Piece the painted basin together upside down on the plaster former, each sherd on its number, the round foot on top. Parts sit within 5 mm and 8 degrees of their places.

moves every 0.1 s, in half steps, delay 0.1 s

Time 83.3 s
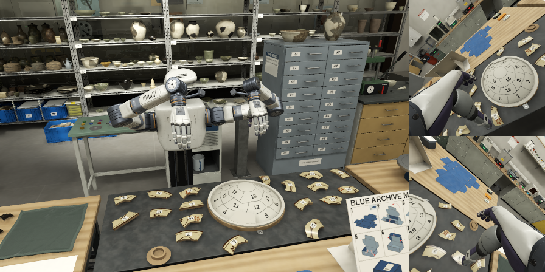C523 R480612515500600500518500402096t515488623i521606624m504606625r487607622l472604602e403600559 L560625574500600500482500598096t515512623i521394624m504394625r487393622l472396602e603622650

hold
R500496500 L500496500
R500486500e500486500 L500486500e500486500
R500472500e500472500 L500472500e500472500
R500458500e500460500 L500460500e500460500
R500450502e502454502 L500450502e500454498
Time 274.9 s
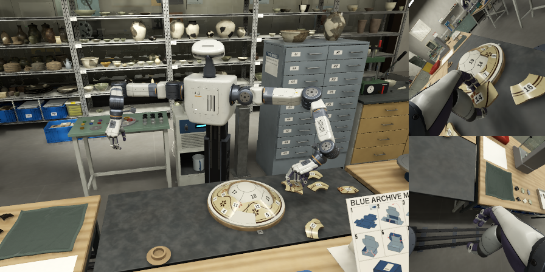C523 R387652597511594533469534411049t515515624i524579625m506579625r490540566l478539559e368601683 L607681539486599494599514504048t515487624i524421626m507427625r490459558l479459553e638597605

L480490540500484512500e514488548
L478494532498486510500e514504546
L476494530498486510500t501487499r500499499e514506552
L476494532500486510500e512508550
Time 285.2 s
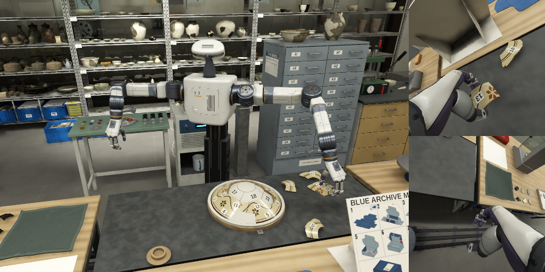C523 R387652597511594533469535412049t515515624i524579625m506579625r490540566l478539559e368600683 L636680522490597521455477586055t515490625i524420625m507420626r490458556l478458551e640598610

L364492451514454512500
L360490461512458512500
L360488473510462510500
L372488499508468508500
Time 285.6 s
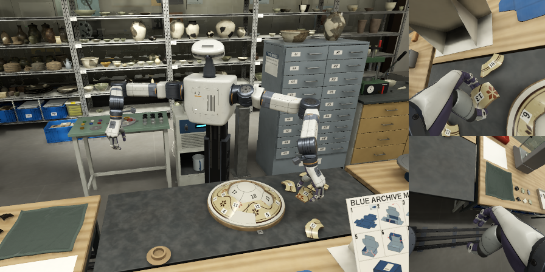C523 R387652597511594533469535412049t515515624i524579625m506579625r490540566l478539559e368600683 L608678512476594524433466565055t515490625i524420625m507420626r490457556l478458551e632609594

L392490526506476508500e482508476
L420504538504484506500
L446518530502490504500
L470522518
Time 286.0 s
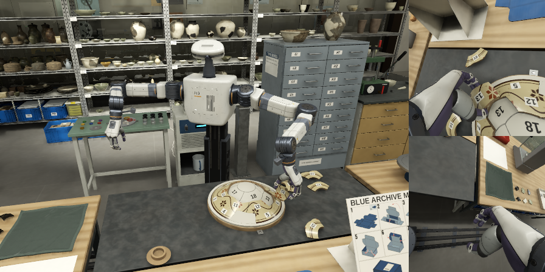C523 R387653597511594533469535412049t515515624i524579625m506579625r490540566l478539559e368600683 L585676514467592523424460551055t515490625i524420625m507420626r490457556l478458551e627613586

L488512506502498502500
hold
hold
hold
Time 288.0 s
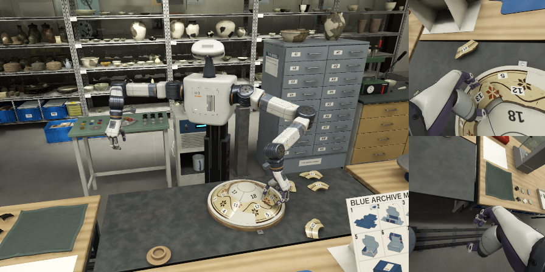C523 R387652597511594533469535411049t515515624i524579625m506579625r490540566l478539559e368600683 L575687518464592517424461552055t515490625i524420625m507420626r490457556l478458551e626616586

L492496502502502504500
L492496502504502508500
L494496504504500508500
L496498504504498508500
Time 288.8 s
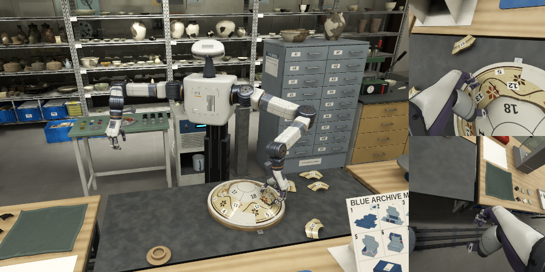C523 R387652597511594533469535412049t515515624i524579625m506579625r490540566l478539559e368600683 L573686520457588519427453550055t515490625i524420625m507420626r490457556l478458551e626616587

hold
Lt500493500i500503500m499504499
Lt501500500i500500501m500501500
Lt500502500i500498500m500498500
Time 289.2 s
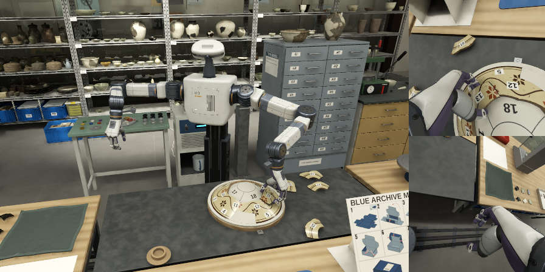C523 R387652597511594533469535412049t515515624i524579625m506579625r490540566l478539559e368600683 L572686520457588519427453550055t515490625i524420625m507420626r490457556l478458551e626616587

Lt500503500i500497500m500497500
Lm500497500
Lt499500500
L502500500t500499500i500498500m500497500r500501502l500501501
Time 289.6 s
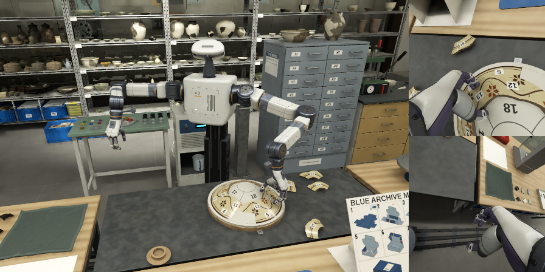C523 R387652597511594533469535412049t515515624i524579625m506579625r490540566l478539559e368600683 L572686520457588519427453550061t516493625i524417626m506417626r490457556l478458551e626616587

L504496498t500499500r500502506l501502505
L506492498r500501504l501503505
L508488496r500503504l501502505
L514480494r500502504l500500503
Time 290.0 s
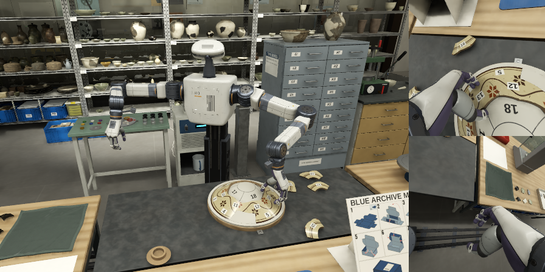C523 R387652597511594533469535412049t515515624i524579625m506579625r490540566l478539559e368600683 L573685519457588519427453550063t515493625i524415626m507414626r490459560l479460555e627616587

L524466488500500498500l500500503
L542462474498502494500
L560470456496504490500r500500502
L576480440494508482500
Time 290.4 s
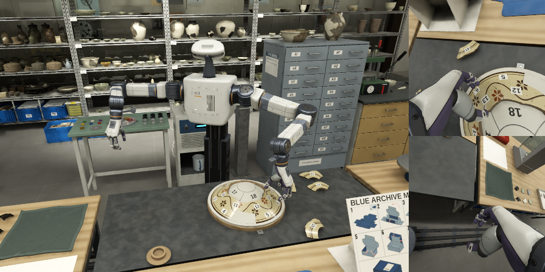C523 R387652597511594533469535411049t515515624i524579625m506579625r490540566l478539559e368600683 L578679516458589519427455550063t515493625i524415626m507414626r490461564l478461559e627614588

L588488426490512474500r500499501
L592496420488516470500r500499501e482500476
L594500418488516468500
L586502424488514472500
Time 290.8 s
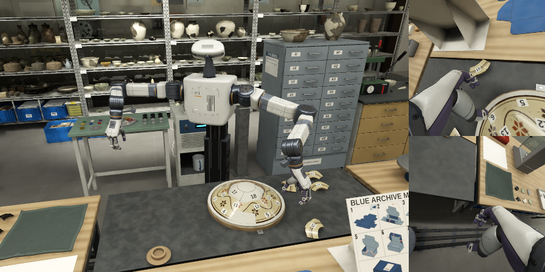C523 R387652597511594533469535412049t515515624i524579625m506579625r490540566l478539559e368600683 L596676502474595516425469558063t515492625i524415626m507414626r490460566l478461559e625614585

L576506434488510476500
L560512450490508484500
L540520466494506490500
L522522482496502494500
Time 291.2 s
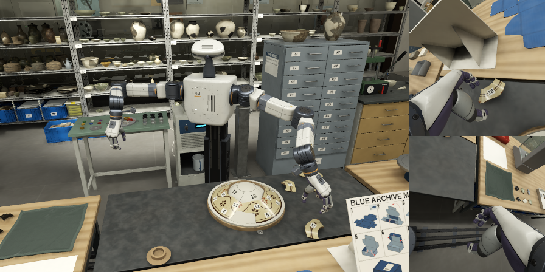C523 R387652597511594533469535412049t515515624i524579625m506579625r490540566l478539559e368601683 L612677488491599511426486566063t515492625i524415626m507414626r490460566l478461559e620615580

L508514492
hold
hold
hold
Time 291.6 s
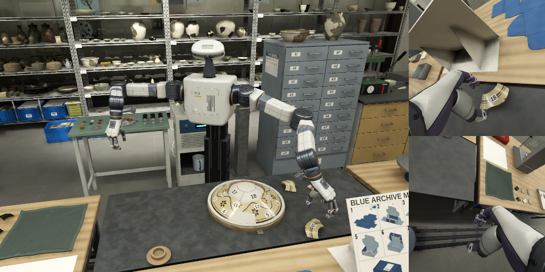C523 R387652597511594533469535412049t515515624i524579625m506579625r490540566l478539559e368601683 L615680486493599510427489567063t515492625i524415626m507414626r490460566l478461559e619617579

L496522494t500499500m500501500
L492544488t500495500i500503500m500503500r500500499
L490560488500502500500t499500500i500500499m500501500r499500500
L492560492t500495500i500503500m500503500r500500499
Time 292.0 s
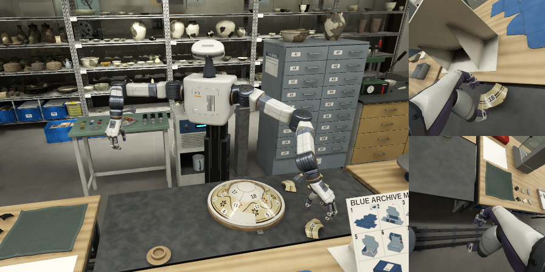C523 R387652597511594533469534411049t515515624i524579625m506579625r490540566l478539559e368601683 L614684485493599509427489567061t515491625i524416626m507415626r490460566l478461559e617619577

L494554498t500499500i500501500r500500501
L494546502t500497499i500502500m500502499r501500500
L498534504t500500499
L498524502
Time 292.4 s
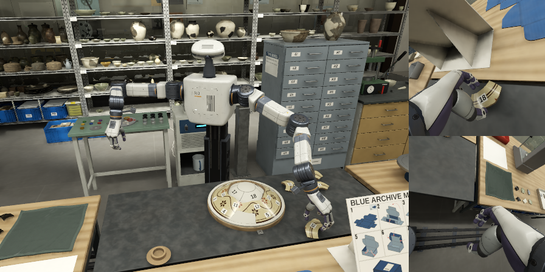C523 R387652597511594533469535412049t515515624i524579625m506579625r490540566l478539559e368601683 L613695484493599510427489567055t515488625i524418625m506418625r490460566l478461559e614623576

L500512502t500501500r499500500
hold
L500500500
hold
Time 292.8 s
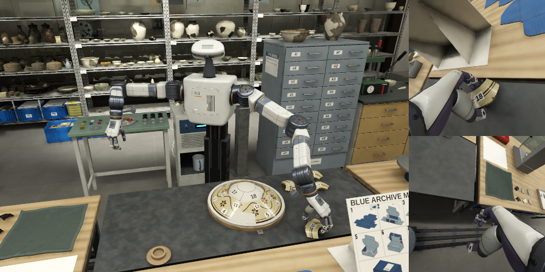C523 R387652597511594533469535412049t515515624i524579625m506579625r490540566l478539559e368601683 L613699484493599509427489567055t515489624i524418625m506418625r490460566l478461559e613625576

hold
Lt500494500i500505500m500504500
hold
Li500505500m500504500
Lt500496500i500505500m500504500
Lt500501500i500499500m500504500
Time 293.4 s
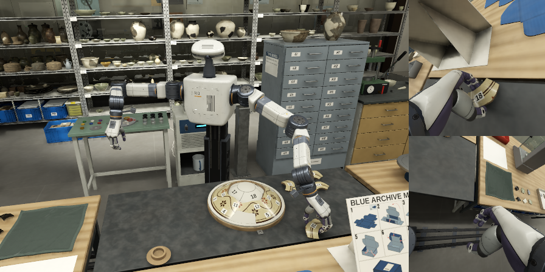C523 R387652597511594533469535412049t515515624i524579625m506579625r490540566l478539559e368601683 L613699484493599509427489567046t515484624i524423625m506422625r490460566l478461559e613625576

Li500499500m500504500
Lt500496500i500502500m500499500
Lt500490499i500505500m500501500r500499498l501500499
Lt501486498i499506499m500503499r500500497l501500497
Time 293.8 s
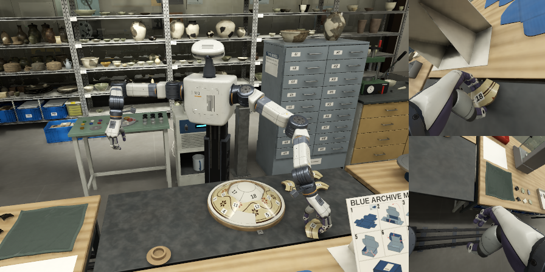C523 R387652597511594533469535412049t515515624i524579625m506579625r490540566l478539559e368601683 L613699484493599509427489567046t515485624i524423625m506425625r490460566l478461559e613625576

Lt501489498m500505499
L500488500t501489499i499507499m500506499r500500497l501500497e504488500
L500466500r500500497
L502448512500490500500l500499498
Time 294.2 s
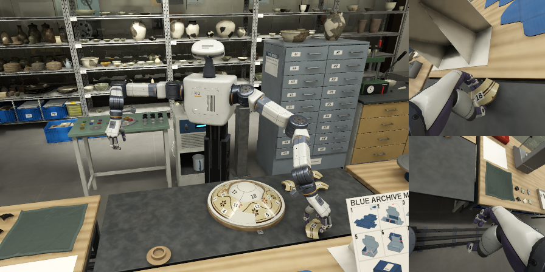C523 R387652597511594533469535412049t515515624i524579625m506579625r490540566l478539559e368600683 L612698484493599509427489567043t515482624i523424625m507424625r490460563l479461556e613624576

L504442534500472500500t501488498r500499497l500500498
L508450556500450500500
L510468574500432500500r500499497l500499498
L510490582502422502500
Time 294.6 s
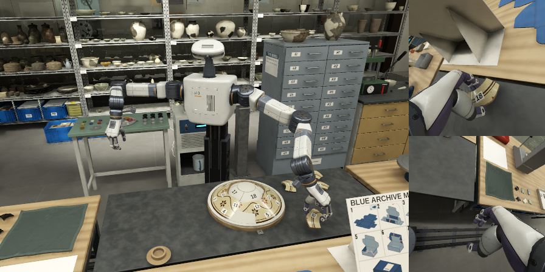C523 R387652597511594533469535412049t515515624i524579625m506579625r490540566l478539559e368600683 L613687490492599507416489553043t515483624i523424625m507424625r490459559l479460553e619619579

L510502582502418502500
L508514578502420500500r500499499l500499499e510500512
L506526568502430500500e506502508
L504538550502444500500
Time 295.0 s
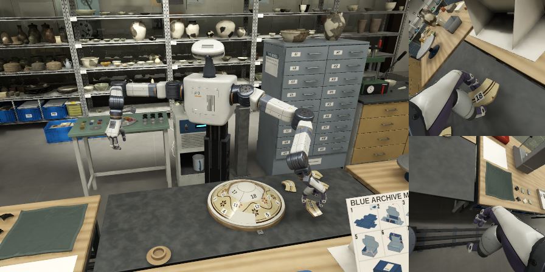C523 R387652597511594533469535412049t515515624i524579625m506579625r490540566l478539559e368600683 L615687506488599502401488501043t515483624i523424625m507424625r490459557l478459552e622618583

L504548528502462500500r500499499
L502546512502478500500
L500536502
L500522500
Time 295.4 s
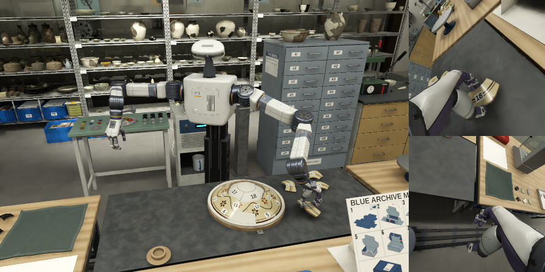C523 R387652597511594533469535412049t515515624i524579625m506579625r490540566l478539559e368600683 L616696513488599499405488472043t515483624i523424625m507424625r490458556l478458551e621621582

L500508500500500500500
hold
hold
hold
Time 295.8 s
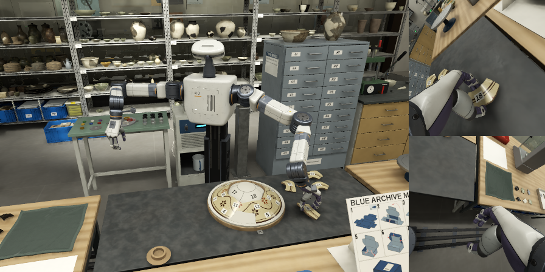C523 R387652597511594533469535412049t515515624i524579625m506579625r490540566l478539559e368600683 L616698513488599499405488470043t515483624i523424625m507424625r490457556l478458551e620623582

L500500500t500494499i500503499m500503499
Lt501500500i500501500m500501500
Lt500502500i500498500m500498500
Lt500504500i500496500m500495500
Li500496500
Lr500500501l500500501
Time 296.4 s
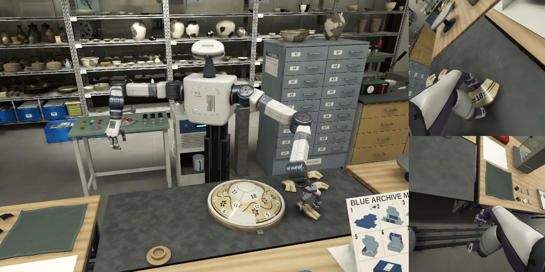C523 R387652597511594533469535412049t515515624i524579625m506579625r490540566l478539559e368600683 L616698513488599499405488470048t515485624i524422625m507422625r490457556l478458551e620623582

Lr500500503
Lr500501503l501502505
L500498500r500502506l500501503
L500494500r500502505l501503504
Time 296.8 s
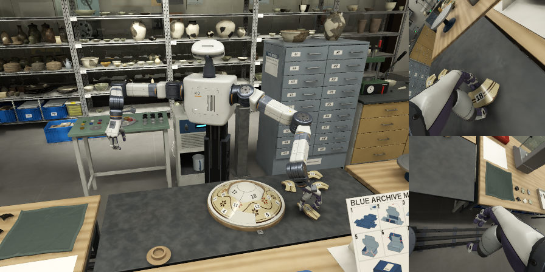C523 R387652597511594533469535412049t515515624i524579625m506579625r490540566l478539559e368600683 L616698513488599499405488470053t515487624i524420625m507419625r490458559l478459553e620623582

L500486500r500500504l501502503
L498482500r500500502l501501503
L500472500500502500500r500500502
L500460500502508502500
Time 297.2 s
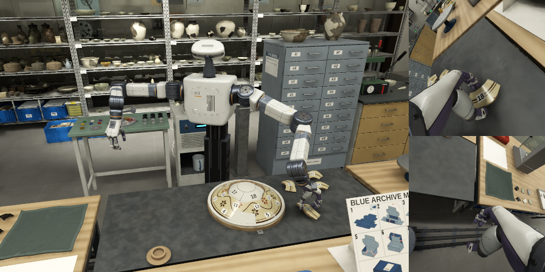C523 R387652597511594533469535412049t515515624i524579625m506579625r490540566l478539559e368600683 L616696513488599499405488471053t515487624i524420625m507419625r490459564l479462558e621622582

L502458496508526508500l500499501
L502470494518550516500
L504480494520572524500r500500501
L504484492516586528500
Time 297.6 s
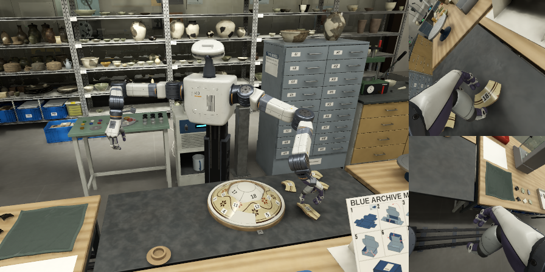C523 R387652597511594533469535411049t515515624i524579625m506579625r490540566l478539559e368600683 L616689513484598507402485487053t515487624i524420625m507419625r490460565l479461559e623618584

L504486494510594530500
L500486494504598530500
L500488494500596530500
L500490494496598528500
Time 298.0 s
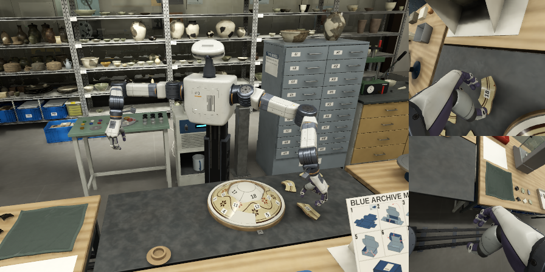C523 R387652597511594533469535411049t515515624i524579625m506579625r490540566l478539559e368600683 L616685512476593529418464545053t515487624i524420625m507419625r490460566l479461559e628614589

L500490494492596528500
L502488496488596528500
L500488496486598528500e508486512
L500490498484596528500e500496500
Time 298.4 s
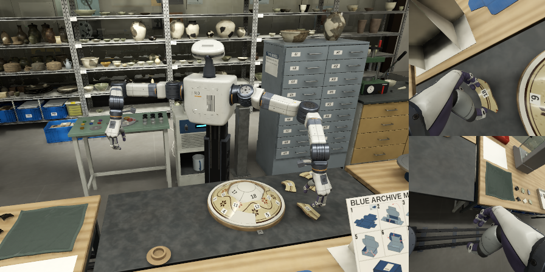C523 R387652597511594533469535412049t515515624i524579625m506579625r490540566l478539559e368600683 L616683512482590540473456586053t515487624i524420625m507419625r490460566l479461559e631612593

L500488496480598528500
L500488498476596526500
L500488498470596526500
L502486500466592524500
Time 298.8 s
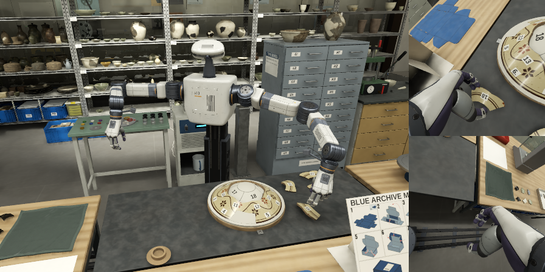C523 R387652597511594533469535412049t515515624i524579625m506579625r490540566l478539559e368600683 L616681511492592537542469586053t515487624i524419625m507419625r490460566l479461559e630613592

L502486500460584522500
L502490500456568518500
L502500500460552514500
L504510500470536510500
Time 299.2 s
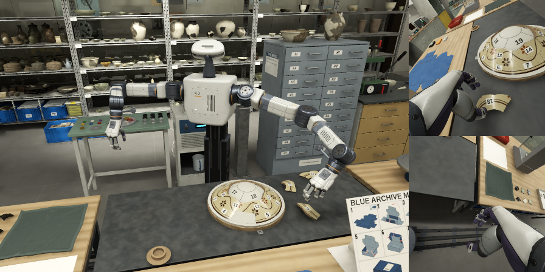C523 R387653597511594533469535412049t515515624i524579625m506579625r490540566l478539559e368600683 L617678510493599515586499552053t515487624i524419625m507419625r490460566l479461559e628616590

L502512502482522506500
hold
L498502500
L500500500500500500500
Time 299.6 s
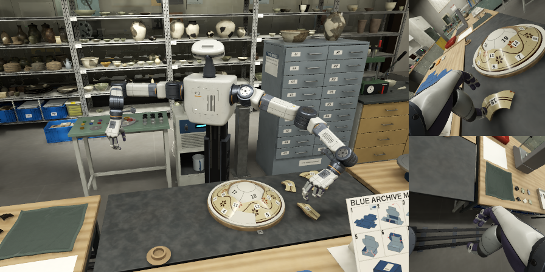C523 R387652597511594533469535412049t515515624i524579625m506579625r490540566l478539559e368600683 L617680509489599502593510535053t515487624i524419625m507419625r490460566l479461559e628618590

hold
hold
L498522506t500501500i500499500m500499500
L498544512
L496560514
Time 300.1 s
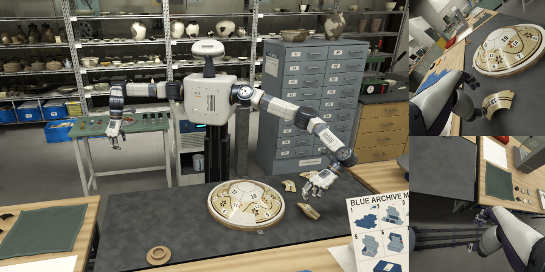C523 R387652597511594533469535412049t515515624i524579625m506579625r490540566l478539559e368600683 L617681510489599502593510535053t515488624i524419625m507419625r490460566l479461559e628619590

L496560510
L496556506
L496546504e490516490
L496534502
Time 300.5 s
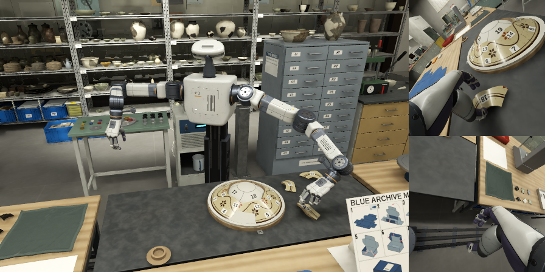C523 R387652597511594533469535411049t515515624i524579625m506579625r490540566l478539559e368600683 L616693512489599502593510535054t515488624i524419625m507418625r490460566l479461559e627623590

L498522500
L498514500
L500504500
hold
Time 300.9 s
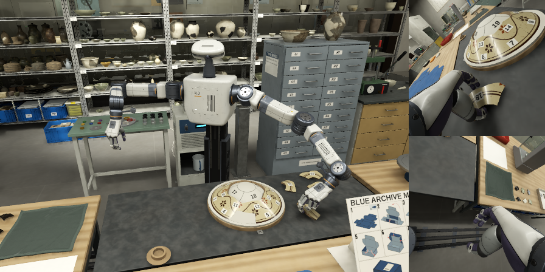C523 R387652597511594533469535412049t515515624i524579625m506579625r490540566l478539559e368601683 L616699512489599502593510535054t515488624i524419625m507418625r490460566l479461559e625625589

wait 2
Lt500495500i500505500m500505500
hold
Lt500495500i500505500m500505500
Lt500496500i500505500m500505500
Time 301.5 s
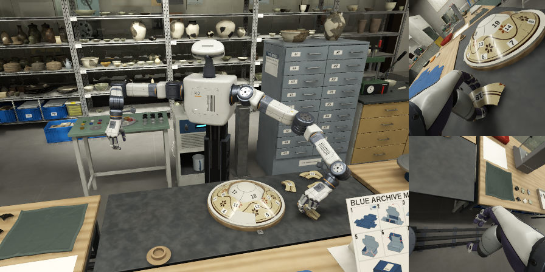C523 R387652597511594533469535412049t515515624i524579625m506579625r490540566l478539559e368601683 L616699512489599502593510535048t515485624i524422625m507422625r490460566l479461559e625625589

Lt500501500i500505500m499500500
Li500505500
Lt500497500i500501500m500502500
Lt501490499i500501499m500505499r500500498l500500499
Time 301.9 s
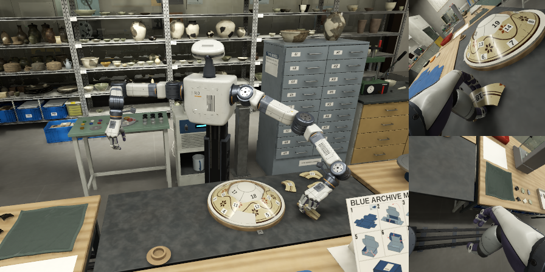C523 R387652597511594533469535412049t515515624i524579625m506579625r490540566l478539559e368601683 L616699512489599502593510535046t515486624i524427625m506423625r490460566l479461559e625625589

Lt501486498i499503499m500506498r500500497l500500497
Li499504499
L500486500t500488498i499506499m500507498r500500497l501499497
L500460500m500507499r500500497
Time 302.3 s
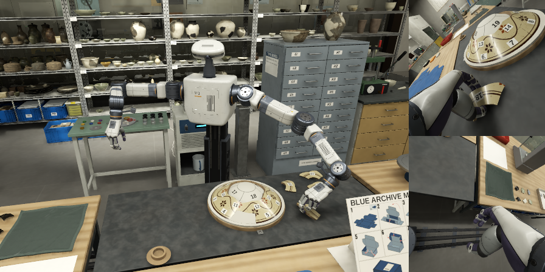C523 R387652597511594533469535412049t515515624i524579625m506579625r490540566l478539559e368601683 L616699512489599502593510535043t515483624i523426625m506424625r490460564l479461557e625625589

L492432490500492498500l501499498
L474412476502478492500r500500497l500500498
L452414458506458486500
L432432442510444484500r499500497l500500498
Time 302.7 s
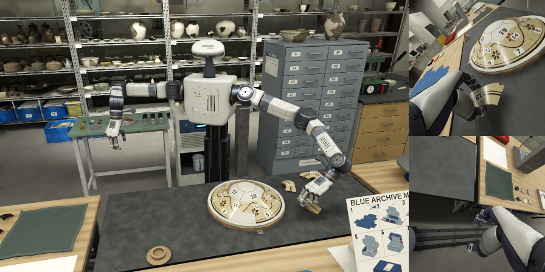C523 R387652597511594533469535412049t515515624i524579625m506579625r490540566l478539559e368601683 L614687510491600502591507541043t515483624i523427625m506424625r491460560l479460554e629619592

L418450432512434482500
L412466440514432484500
L412474454516432486500r500499499l500499499
L408480466518428486500
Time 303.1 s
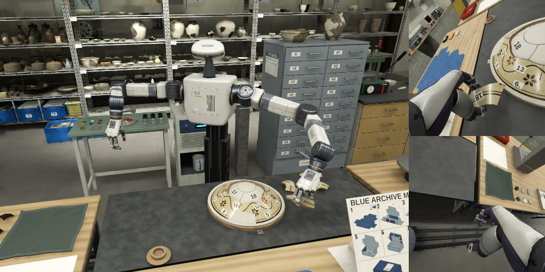C523 R387653597511594533469535412049t515515624i524579625m506579625r490540566l478539559e368601683 L599676498502600509566492575043t515483624i523427625m506424625r490460558l479459552e629615590

L402482474522424488500e452506442
L394486482524420490500r500499499l500499499
L386486501526416492500
L384486523528416496500
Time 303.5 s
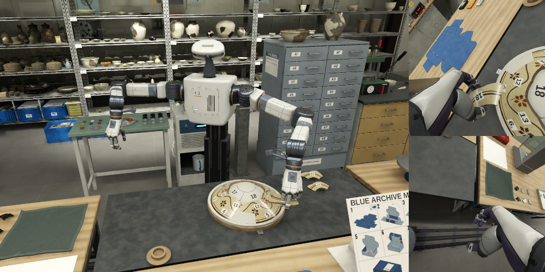C523 R387652597511594533469535412049t515515624i524579625m506579625r490540566l478539559e368600683 L579672494501597525519475595043t515483624i523427625m506424625r490459557l478458551e619616579

L408484552526426500500r500498499
L440488574520442502500
L470502570512462502500
L482518552508478504500
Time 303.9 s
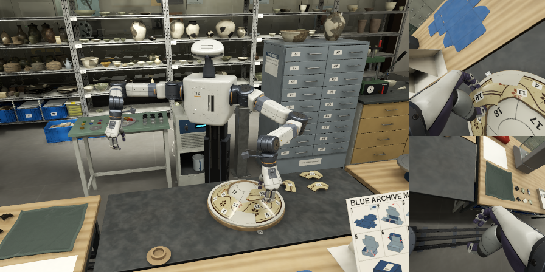C523 R387653596511594533469535412049t515515624i524579625m506579625r490540566l478539559e368600683 L559669503487592538471460587043t515483624i523427625m506424625r490457556l478458551e611618572

L492520528506490502500
hold
hold
hold
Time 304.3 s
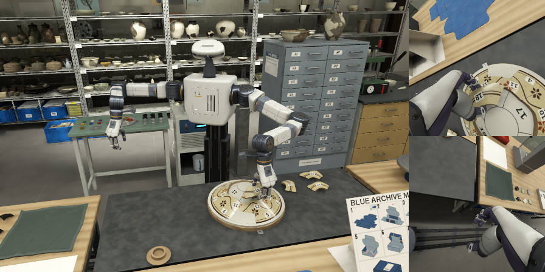C523 R387652597511594533469535412049t515515624i524579625m506579625r490540566l478539559e368600683 L557672510482590539462456582043t515483624i523427625m506424625r490457556l478458551e613619573

hold
L496508506500500502500
L492518510
L490524514500500502500
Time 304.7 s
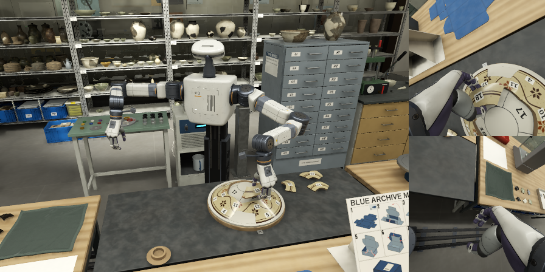C523 R387652597511594533469535412049t515515624i524579625m506579625r490540566l478539559e368600683 L556672511481590540463456582043t515483624i523427625m506424625r490457556l478458551e613619574

L492522514
L494518514e506496504
L496516512e504500504
L496512508e502500502
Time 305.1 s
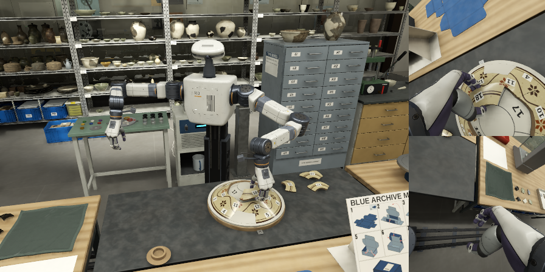C523 R387652597511594533469535412049t515515624i524579625m506579625r490540566l478539559e368601683 L555677513481590540463456582043t515483624i523427625m506424625r490457556l478458551e614620575

L496510504
L498504502
hold
hold
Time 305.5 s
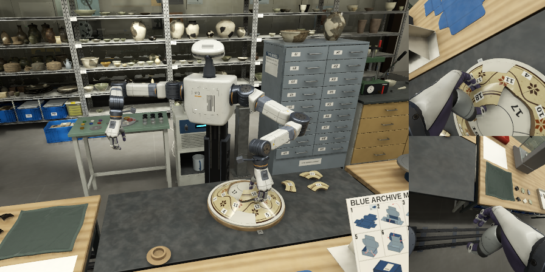C523 R387653597511594533469535412049t515515624i524579625m506579625r490540566l478539559e368600683 L554679514481590540463456582043t515483624i523427625m506424625r490457556l478458551e614620575

Lt500491499i500504500m500505499
Lt500497500i500501500m500502500
Lt500501500i500499500m500499500
Lt500503500i500497500m500497500
Lt500503500i500497500m500497500
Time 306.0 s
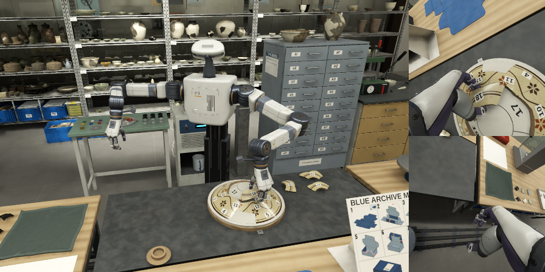C523 R387652597511594533469535412049t515515624i524579625m506579625r490540566l478539559e368600683 L554679515481590540463456582045t515484624i524426625m506423626r490457556l478458551e614620575

hold
Lt500501500
Lm500498500
Lt500499500m500497500
